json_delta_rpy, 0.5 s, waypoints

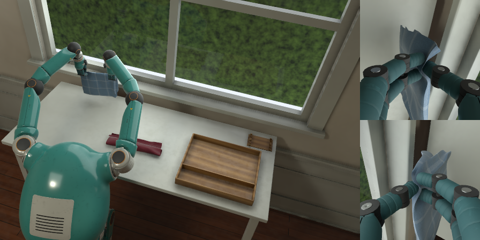R 731 -36 223, 47 7 -88, -88 1 -47, 0, tips 0 -10 145, 12 4 146, -12 4 147. L 730 145 221, 38 -1 -92, 92 -1 38, 0, tips 0 11 145, 12 -2 146, -12 -4 146. Base. Camera -901 -523 1403, 74 3 -67, 11 -99 8

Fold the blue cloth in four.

{"right": {"position": {"x": 2.6, "y": -1.2, "z": 0.0}, "rotation": {"roll": -0.2, "pitch": -0.5, "yaw": 0.7}, "thumb": {"thumb_x": 0.0, "thumb_y": 10.3, "thumb_z": -5.2}, "index": {"index_x": 0.0, "index_y": -7.8, "index_z": -3.9}, "middle": {"middle_x": 0.0, "middle_y": -9.0, "middle_z": -4.2}}, "left": {"position": {"x": 1.3, "y": -0.7, "z": -0.1}, "rotation": {"roll": -0.1, "pitch": -0.1, "yaw": 0.7}, "thumb": {"thumb_x": 0.0, "thumb_y": -11.8, "thumb_z": -5.1}, "index": {"index_x": 0.0, "index_y": 8.5, "index_z": -3.7}, "middle": {"middle_x": 0.0, "middle_y": 6.6, "middle_z": -2.9}}, "base": {"forward": -0.1, "left": -0.1, "turn_left": 0.0}}
